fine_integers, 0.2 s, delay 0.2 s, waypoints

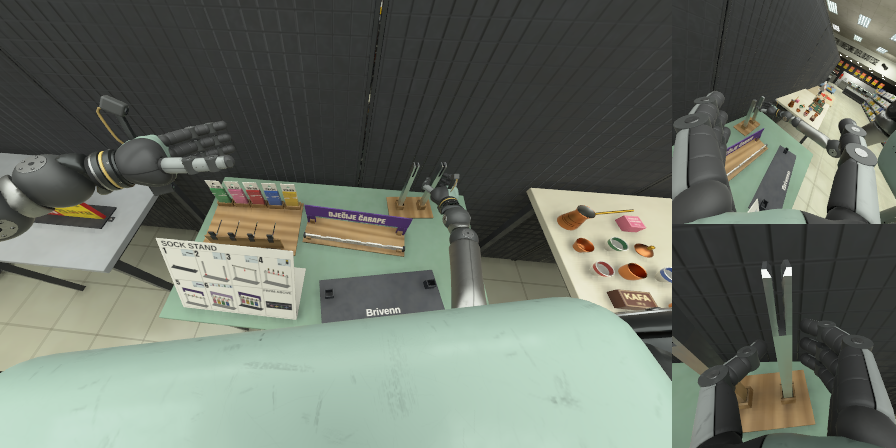R 675 -460 198, 94 -16 -30, -16 -99 2, 37, tips 0 -29 145, 23 26 147, 0 26 147, -23 26 147. L 455 158 597, 29 -95 -7, -88 -30 38, 126, tips 0 76 145, 23 -74 147, 0 -74 147, -23 -74 147. Base. Head -6 59. Camera 121 -6 867, 51 -5 -86, -10 -99 0
67455,-46036,19807,24385,-1813,17882,3729,0,-2867,14464,2303,2631,14653,0,2631,14653,-2303,2631,14653,45483,15797,59722,15947,-7594,11111,12610,0,7575,14486,2303,-7410,14652,0,-7409,14652,-2303,-7409,14653,0,0,0,-1043,10303

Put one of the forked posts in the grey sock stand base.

67427,-46031,19815,24383,-1815,17882,2370,0,-2217,14460,2303,1825,14652,0,1825,14652,-2303,1825,14652,45476,15732,59687,15948,-7602,11118,12610,0,7575,14486,2303,-7410,14652,0,-7409,14652,-2303,-7409,14652,1,0,0,-1043,10303
